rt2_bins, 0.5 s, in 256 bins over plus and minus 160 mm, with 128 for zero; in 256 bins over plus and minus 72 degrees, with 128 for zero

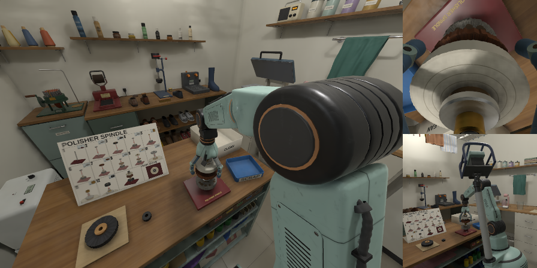R 413 -84 151, 0 0 -100, 94 33 0, 115, tips 0 -65 147, 57 33 147, -57 33 147. Base. Camera 57 163 613, 72 -44 -54, -52 -85 0

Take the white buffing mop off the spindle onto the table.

0 128 128 127 128 128 128 77 128 130 128 123 125 128 133 126 128 128 128 128
